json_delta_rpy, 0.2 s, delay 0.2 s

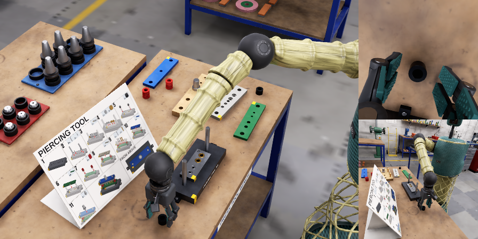R 812 300 43, -1 0 -100, 92 -38 -1, 62. Base. Camera 651 1275 1387, 8 -73 -68, -99 -10 0

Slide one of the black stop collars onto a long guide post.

{"arm": {"position": {"x": -0.3, "y": 0.1, "z": -0.7}}}
